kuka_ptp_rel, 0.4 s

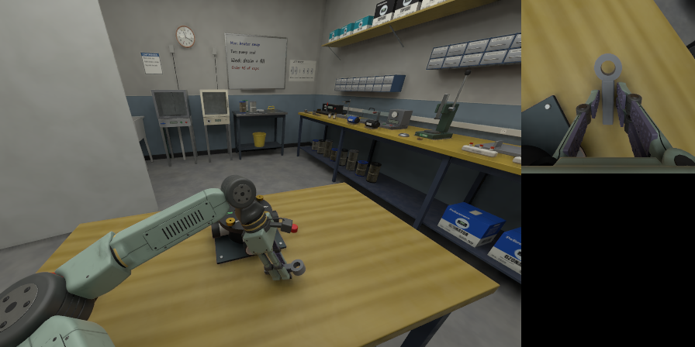R joints -36 93 70 122 59 86 41, 510 -244 34, -29 -33 -90, -75 66 0, 28. Torso joints 566. Base. Camera 238 -43 468, 80 -42 -43, -46 -89 0

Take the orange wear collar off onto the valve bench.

PTP_REL {A1 -0.16, A2 0.30, A3 -0.63, A4 -0.54, A5 -0.63, A6 0.60, A7 0.32}
GRIP(33.7)
